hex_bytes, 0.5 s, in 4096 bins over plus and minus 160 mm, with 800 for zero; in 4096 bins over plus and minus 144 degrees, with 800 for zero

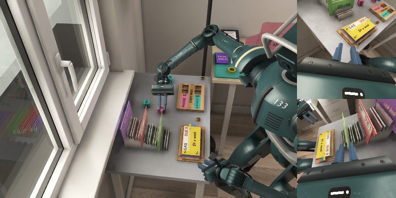R 17 1051 1074, -8 53 -85, -98 9 15, 15. L 186 1091 755, -43 57 70, 85 0 52, 25. Base. Camera 1161, -3 68 74, 100 5 0

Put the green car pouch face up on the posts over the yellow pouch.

8007FC9FD7F67FF7FEDD4800800800800800800C5B800800800
